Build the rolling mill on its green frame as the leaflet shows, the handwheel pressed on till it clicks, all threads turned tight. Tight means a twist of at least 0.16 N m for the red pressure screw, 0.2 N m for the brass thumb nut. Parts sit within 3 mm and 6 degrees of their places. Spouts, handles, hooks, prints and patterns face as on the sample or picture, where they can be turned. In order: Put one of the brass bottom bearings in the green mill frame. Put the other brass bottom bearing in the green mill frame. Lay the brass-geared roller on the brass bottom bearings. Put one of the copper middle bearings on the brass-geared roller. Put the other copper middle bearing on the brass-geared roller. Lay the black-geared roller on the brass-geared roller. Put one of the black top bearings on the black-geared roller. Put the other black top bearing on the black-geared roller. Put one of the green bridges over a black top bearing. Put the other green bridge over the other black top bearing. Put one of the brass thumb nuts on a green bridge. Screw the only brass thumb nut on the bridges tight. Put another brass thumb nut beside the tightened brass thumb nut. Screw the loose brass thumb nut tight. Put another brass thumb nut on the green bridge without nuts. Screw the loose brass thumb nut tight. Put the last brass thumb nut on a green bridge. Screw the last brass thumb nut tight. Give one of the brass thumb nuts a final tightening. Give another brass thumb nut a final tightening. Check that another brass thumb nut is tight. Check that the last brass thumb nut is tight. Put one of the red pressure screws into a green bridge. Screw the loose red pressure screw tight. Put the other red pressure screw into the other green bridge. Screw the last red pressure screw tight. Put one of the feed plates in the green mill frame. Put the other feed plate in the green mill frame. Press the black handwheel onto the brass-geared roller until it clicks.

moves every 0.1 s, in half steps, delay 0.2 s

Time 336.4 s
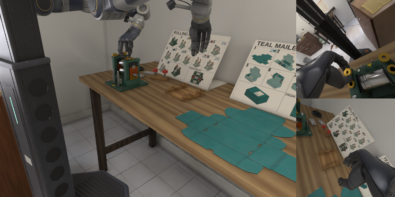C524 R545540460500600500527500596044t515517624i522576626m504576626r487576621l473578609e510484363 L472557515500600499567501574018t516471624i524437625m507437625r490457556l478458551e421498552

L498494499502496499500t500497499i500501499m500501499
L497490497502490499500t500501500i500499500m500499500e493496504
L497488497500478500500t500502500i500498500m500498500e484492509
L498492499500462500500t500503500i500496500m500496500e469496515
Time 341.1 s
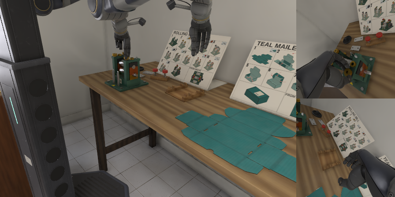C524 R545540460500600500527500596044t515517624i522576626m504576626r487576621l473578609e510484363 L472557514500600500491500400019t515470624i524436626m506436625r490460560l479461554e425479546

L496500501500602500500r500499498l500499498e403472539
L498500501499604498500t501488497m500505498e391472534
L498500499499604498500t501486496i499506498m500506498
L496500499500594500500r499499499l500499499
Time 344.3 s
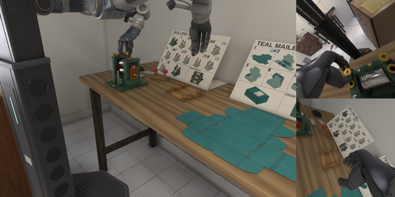C524 R545540460500600500527500596044t515517624i522576626m504576626r487576621l473578609e510483363 L472557515500600499567500574018t515470624i524437625m506437625r490457556l478458551e420502552

L497490497502490499500t500501500i500499500m500499500e497492503
L497490497500480500500t500502500i500498500m500498500e488488508
L496492499502466501500t501503500i500497500m500496500
L496496501502438501500t500504500i500495500m500495500
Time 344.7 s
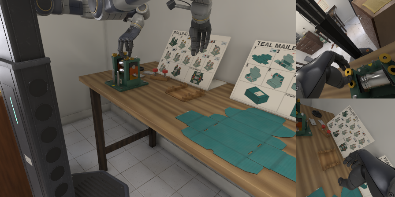C524 R545540460500600500527500596044t515517624i522576626m504576626r487576621l473578609e510484363 L472556515501600499565500576020t515471624i525436625m506437625r490457556l478458551e419503552

L496498501500410500500t500504500i500495500m500496500r500501502l500501501
L496498501499398498500r500502506l501502505
L496498501499394498500t500501500i499499500r500502504l500501504e398516522
L496498499500394500500r500503504l501502504
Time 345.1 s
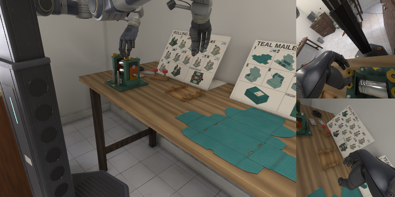C524 R545540460500600500527500596044t515517624i522576626m504576626r487576621l473578609e510484363 L472556514500600500515500599030t515476624i524431625m506431625r490458557l478459552e403506558

L498500499500394500500r500502503l501502503e409486510
L498500499499402498500r500501503l501501503
L498498499499412498500e449432505
L498498501500420500500r500500502e477390501
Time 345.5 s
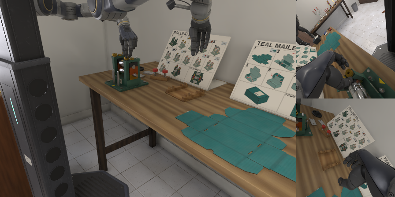C524 R545540460500600500527500596044t515517624i522576626m504576626r487576621l473578609e510484363 L472556515500600501440499580031t515476624i524430625m506431625r491461563l479462557e383504561

L498500501500430500500l500500501e496396495
L499498496498438499500r500499501
L499500496498440499500r500499501
L498500499500436500500
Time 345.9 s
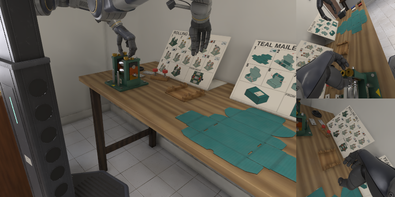C524 R545540460500600500527500596044t515517624i522576626m504576626r487576621l473578609e510484363 L471556515500600501406499535031t515476624i523430625m506431625r491461565l479461559e381484560

L498498499500432500500
L500496500499430498500
L500498500499418498500e572522497
L500500500500404500500
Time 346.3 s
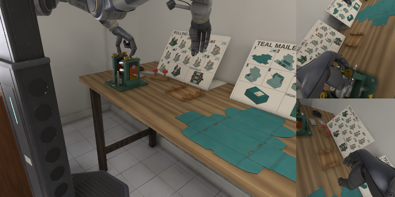C524 R545540460500600500527500596044t515517624i522576626m504576626r487576621l473578609e510484363 L471556514500600500401500487031t515476624i523430625m506431625r491460566l479461559e388485561

L500498500500394500500e626520473
L500498500500392500500
L498500499501392502500e617508453
L495502497501394502500e606466442
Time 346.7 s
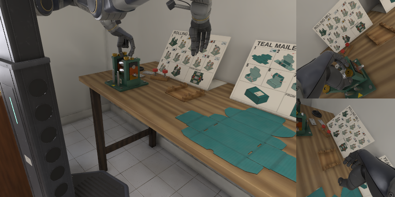C524 R545540460500600500527500596044t515517624i522576626m504576626r487576621l473578609e510484363 L472555515501600499435500424031t515476624i523430625m506431625r491460566l479461559e411490556

L496504499502414501500e578448446
L498508499501442502500e546464464
L496508499500470500500e522484481
L496504501500488500500
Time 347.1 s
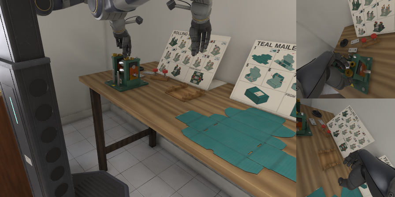C524 R545540460500600500527500596044t515517624i522576626m504576626r487576621l473578609e510483363 L472556514501600500498500400031t515476624i523430625m506431625r491460566l479461559e428482546

hold
hold
Lt500498500i500502500m500501500
Lt500495500i500505500m500505500
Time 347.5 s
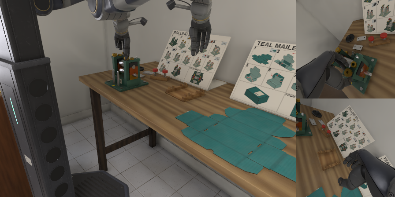C524 R545540460500600500527500596044t515517624i522576626m504576626r487576621l473578609e510483363 L472557515500600500507500400031t515476624i523430625m506431625r491460566l479461559e429482545

Li500505500
Lt500495500i500505500m500505500
Lt500496500i500505500m500499500
Lt500500499i500501500m500501500
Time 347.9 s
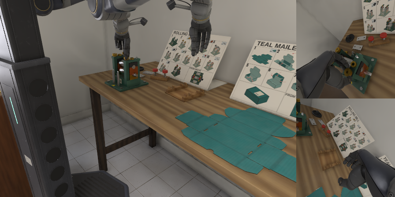C524 R545540460500600500527500596044t515517624i522576626m504576626r487576621l473578609e510484363 L472557514500600500507500400022t515472624i524435626m506434625r491460566l479461559e429482545

Lt500495499i500503499m500503499l500499500
Lt501490497i499505498m500506498r500500497l500499498
Lm500505498l501500497
L498500499500504500500t501490497i499506498m500505498r500500497l501499497
L498500499500508500500r499500497l501499498
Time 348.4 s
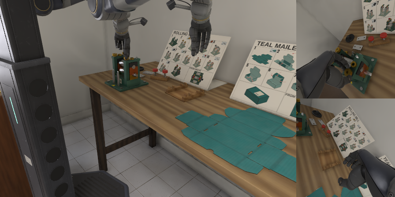C524 R545540460500600500527500596044t515517624i522576626m504576626r487576621l473578609e510484363 L472557515500600500507500400019t515470624i524436625m506436625r491460563l479461557e429482545

L498498501500518500500l500500498
L498498501500530500500t500490498r500500497l500500498
L498500501500554500500m500505498l500500498e466478518
L498500501500582500500t500489497r500499497l500499498
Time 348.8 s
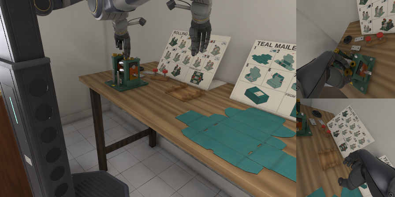C524 R545540460500600500527500596044t515517624i522576626m504576626r487576621l473578609e510484363 L472557515500600500497500400019t516470624i524437625m506436625r490460561l479460555e428482545

L496498501500600500500t501488497l500499498e415466538
L496500501498604499500l500499498
L498500499499602498500t501487496m500506498r500499499e393476532
L498498499499602498500t501486496i499507498r500499499l500499499
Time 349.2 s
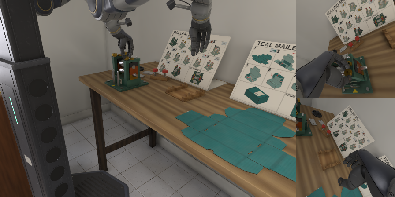C524 R545540460500600500527500596044t515517624i522576626m504576626r487576621l473578609e510483363 L472557515499600499431499428018t515470624i524437625m506436625r490459557l478459552e410475553

L498500499500590500500
L498500499500572500500r499499499e437492506
L498500499498562501500e450498507
L498500499498558499500e460508506
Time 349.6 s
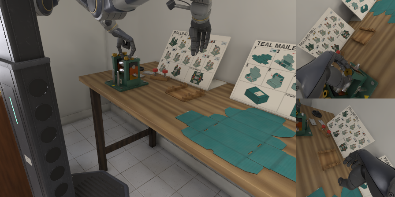C524 R545540460500600500527500596044t515517624i522576626m504576626r487576621l473578609e510484363 L471557515499600500401499486018t515470624i524437625m507436625r490458556l478458551e392471557

L498500499499554498500e473512506
L498498499499552498500
L500500500500550500500
L500500500502552499500
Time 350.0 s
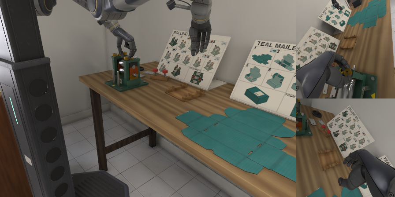C524 R545540460500600500527500596044t515517624i522576626m504576626r487576621l473578609e510484363 L471557515499600500404500527018t515470624i524437625m507436625r489458556l478458551e385473558

L498498499499562498500
L498500499499570498500
L498500499500578500500e527578507
L499498498500590500500e554558501
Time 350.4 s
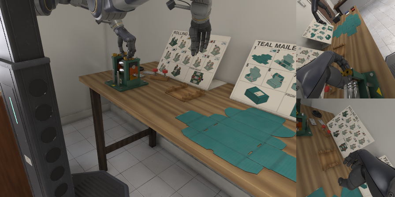C524 R545540460500600500527500596044t515517624i522576626m504576626r487576621l473578609e510484363 L472557515500600500425500566018t516470624i524437625m507437625r489458556l478458551e383490561

L499500498500600500500e575542494
L497500497500604500500
L497500497502606499500e601508481
L498500499502606499500
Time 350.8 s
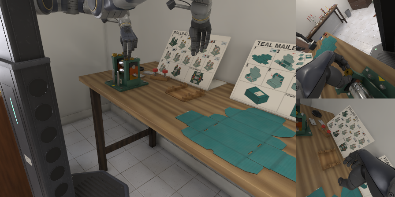C524 R545540460500600500527500596044t515517624i522576626m504576626r487576621l473578609e510483363 L472557515500600500487500599018t516470624i524437625m507437625r489458556l478458551e398500560

L498498499500600500500e594494466
L497498497500584500500
L497500497502562499500
L498504499502532501500t499491498i499504500m500502500r500499500
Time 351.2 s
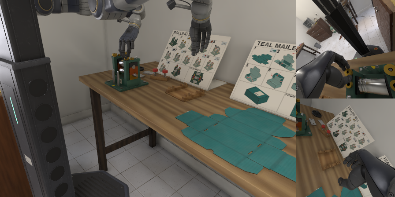C524 R545540460500600500527500596044t515517624i522576626m504576626r487576621l473578609e510482363 L472557515500600499556501583016t516469624i524438625m507438624r489458556l478458551e417499554

Lt499494499i500502500m500500501r500500501l501501501
L498504499502502499500r500501502l501501502
hold
L498502499502498499500t499495499i499501500r500500501
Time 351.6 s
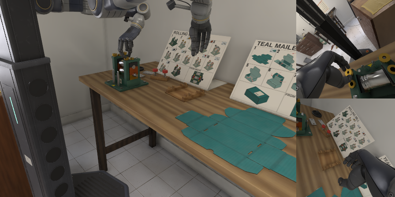C524 R545540460500600500527500596044t515517624i522576626m504576626r487576621l473578609e510483363 L472557515500600499567501574017t516470624i524438625m507438625r490458557l478459552e421499552

L498500499502494499500t500499500r500499499l500500499
L498496499502488499500t500501500i500499500m500499500
L496494499502476499500t500502500i500498500m500497500
L496494499502458499500t500503500i500496500m500496500
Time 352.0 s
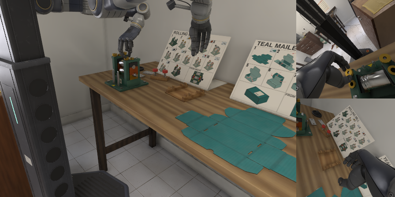C524 R545540460500600500527500596044t515517624i522576626m504576626r487576621l473578609e510483363 L472556515500600499565501576018t516471625i523438626m507438625r490458558l478459552e420499552

L496496501502430499500t500505500i500493500m500494500r500501501l500500501e439500526
L497498503502404499500t499504500m500495500r500500503l501502503
L496500501500394500500r500500504l501502505e402504529
L498500499499394498500r500501503
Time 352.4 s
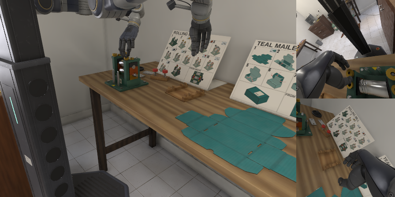C524 R545540460500600500527500596044t515517624i522576626m504576626r487576621l473578609e510483363 L472555515500600500519500598029t516476625i524431626m507432625r490458558l478460553e407500558

L498498501501394498500r500500502l500500503e400484515
L498498501499396498500r500500502l500500503e415464509
L498500499499408498500r500500502l500500502
L496500499500420500500r500500502l501500502e465420496
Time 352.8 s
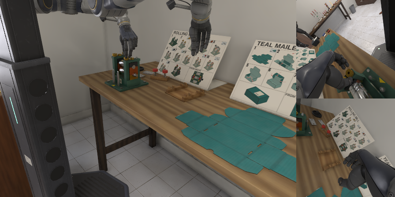C524 R545540460500600500527500596044t515517624i522576626m504576626r487576621l473578609e510482363 L472555515500600500443500582031t515477625i524430626m507430625r490458562l478461558e387496561

L498498501500428500500r500500502
L498500499500438500500e506404486
L497498497499446498500r500501501
L497500497500450500500e514468492
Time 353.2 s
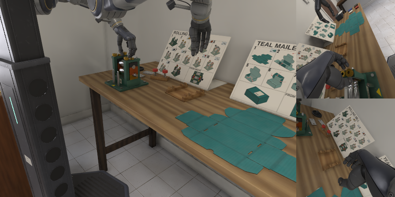C524 R545540460500600500527500596044t515517624i522576626m504576626r487576621l473578609e510483363 L472556515500600500409500540031t515477625i524430626m507430625r490458565l479461560e383477559

L497500497498448501500r500501501e504532507
L498500501500436500500e509556516
L499498502500426500500
L501498502499416498500
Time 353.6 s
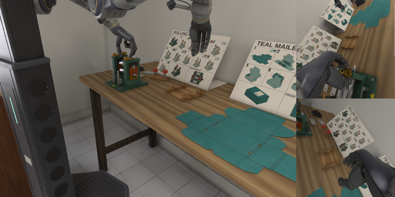C524 R545540460500600500527500596044t515517624i522576626m504576626r487576621l473578609e510483363 L471556514499600500400499500031t515477625i524430626m507430625r490460566l479461560e386479560

L502498499501404498500e596530492
L501498498502396499500
L500498500501394502500e624524467
L498500501501392502500e615524460
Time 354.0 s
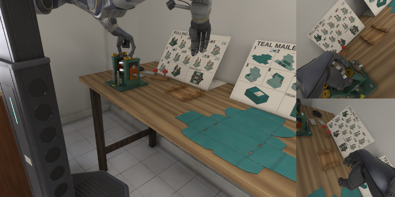C524 R545540460500600500527500596044t515517624i522576626m504576626r487576621l473578609e510483363 L472555514501600499423500436031t515477625i524430626m507430625r490460566l479461560e404487558

L496500499501392502500e604494450
L493504498501406502500e586466445
L496506499502434501500e555466461
L498508499501462502500e531482476
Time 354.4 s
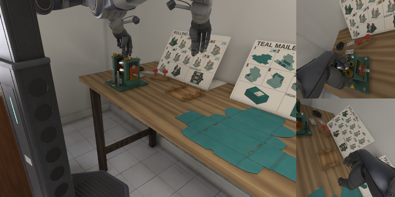C524 R545540460500600500527500596044t515517624i522576626m504576626r487576621l473578609e510483363 L472556515501600499482499402031t515477625i524430626m507430625r490460566l479461560e421488551

L496506501501484502500e515494487
L496502501500496500500
hold
hold
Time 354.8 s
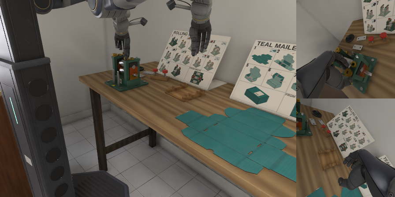C524 R545540460500600500527500596044t515517624i522576626m504576626r487576621l473578609e510483363 L472557515500600500507500400031t515477625i524430626m507430625r490460566l479461560e429483545

Lt500494500i500506500m500505500
hold
Lt500494500i500506500m500505500
Lt500495500i500506500m500505500
Lt500499500i500502500m500501500
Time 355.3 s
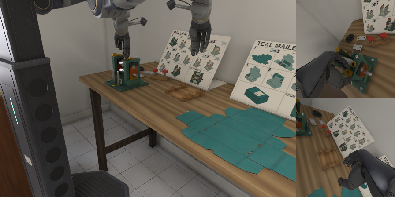C524 R545540460500600500527500596044t515517624i522576626m504576626r487576621l473578609e510483363 L472557515500600500507500400022t515472625i524435626m507435625r490460566l479461560e429483545

Lt500493498i499503499m499503499r500500499l500500499
Lt501488496i499505498m499505498r500500497l500500497
Lt501485495i499507497m500506497
Lm500506497r500500497l501500497
Lt502485496i499509498m500508497r500500497l501499497e496522507
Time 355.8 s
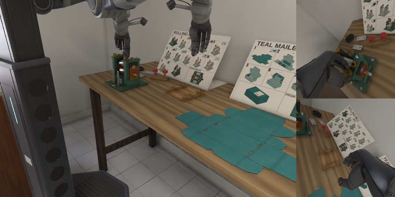C524 R545540460500600500527500596044t515517624i522576626m504576626r487576621l473578609e510483363 L472557515500600500507500400018t515470624i524437626m506436625r490460563l479461557e429483545

Le495538510
Lr500500497l500500498e496536507
L498500499500504500500l500500498
L498500499500510500500r500499497l500500498e495488504
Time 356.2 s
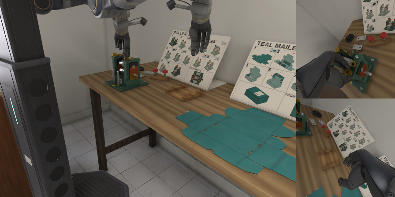C524 R545540460500600500527500596044t515517624i522576626m504576626r487576621l473578609e510483363 L472557515500600500507500400018t515470624i525437626m506436625r490460561l479460555e428488546

L498500499500522500500e492468502
L498500499500538500500i498508497l500499498
L498500501500566500500r500499499l500499499e457468523
L498500501500592500500
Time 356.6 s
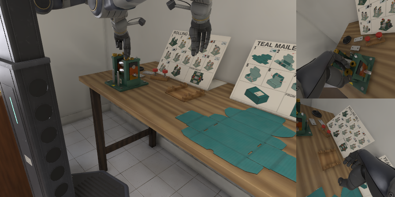C524 R545540460500600500527500596044t515517624i522576626m504576626r487576621l473578609e510482363 L472557515500600500489500401017t516470624i524437626m506437625r490459557l479460552e426485548

L498500501499602498500
L498500499499602498500m500506498r499499499l500499499
L498500499500604500500e388478529
L499500498500600500500e393468519
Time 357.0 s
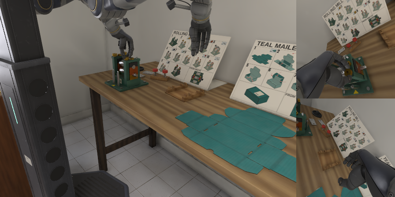C524 R545540460500600500527500596044t515517624i522576626m504576626r487576621l473578609e510483363 L472557515500600500426500433018t516470625i524437625m506437625r490458557l478459551e407480556

L498500499499584498500
L498500499499568498500e449464496
L497500497498560501500e474460489
L499500498498556501500e478480496
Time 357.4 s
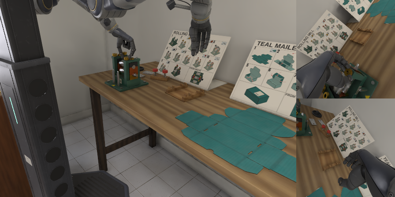C524 R545540460500600500527500596044t515517624i522576626m504576626r487576621l473578609e510483363 L471557515500600500400500491018t516470624i524437625m506437625r490458556l478458551e390473558

L499500498499552498500e480506504
L498498499499550498500t500485496r500499500
L499500498499548498500
L499500498499552498500
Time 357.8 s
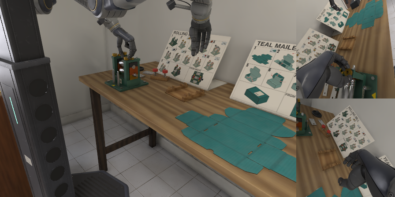C524 R545540460500600500527500596044t515517624i522576626m504576626r487576621l473578609e510483363 L471557515499600500405499530017t516470625i524437625m506437625r490457556l478458551e386471558

L499498498500562500500
L499500498500570500500
L499500496500580500500e533570505
L497500497500592500500
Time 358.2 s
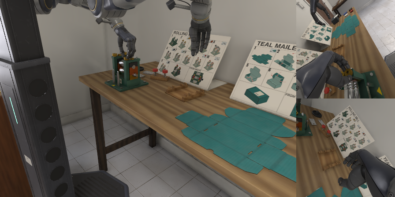C524 R545540460500600500527500596044t515517624i522576626m504576626r487576621l473578609e510483363 L472557515500600500427500568018t516470625i524438625m506437625r490457556l478458551e384490561

L497500497500602500500e581540493
L497500497500606500500t499485495
L499498496500606500500e598510477
Re502496501 L497500497500604500500
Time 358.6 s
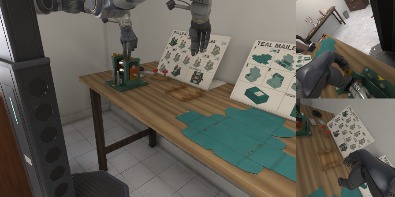C524 R545540460500600500527500596044t515517624i522576626m504576626r487576621l473578609e510483363 L472557515500600500491500600018t516470625i524438625m506437625r490457556l478458551e399499560

L497500497502598499500e592492466
L497502497502582501500t498490498i499505499m500502499l500500501
L498502499502556501500t498493498i499503499m500501499r500501501
L496506501502528501500t501497500m500501500r500501502l501501502
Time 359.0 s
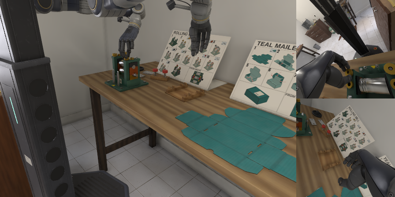C524 R545540460500600500527500596044t515517624i522576626m504576626r487576621l473578609e510482363 L472556514501600499558500582009t515465623i523441624m506439624r490457556l478458551e418497553

Lt501496499i500502500m500502500r500501502l501501502
Lt501495498i500503499m500502499
Lt501494498m500503499
L496504501501498502500t501495498m500502499
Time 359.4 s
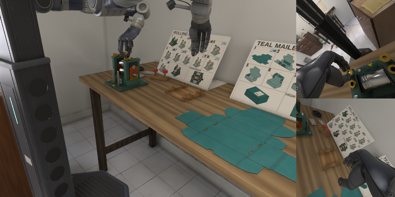C524 R545540460500600500527500596044t515517624i522576626m504576626r487576621l473578609e510482363 L472556514501600499567500574009t515465623i524441625m506439624r490458559l478459553e420497552

L496500501502494501500t500501500i500498500m500498500r500500502l500500502
L496498499502486499500t500508501i500492501m500493500r500502504l501502503
L496496499502474499500t500512502i500490501m500491501r500502504l501501505
L496494501502454499500t500512502i500492501r500502504e461504518
L496496501500424500500t500507501l500500503e437502527
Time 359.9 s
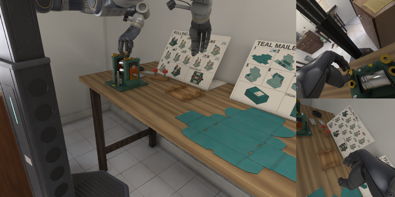C524 R545540460500600500527500596044t515517624i522576626m504576626r487576621l473578609e510482363 L472556514500600499561500579017t515468623i524436625m506435624r490459562l479461556e418498553

L496498501500402500500t500502500r500500502
L496500501500394500500e398506528
L496498499500392500500t500499500r500499501e402490521
L498498499500394500500
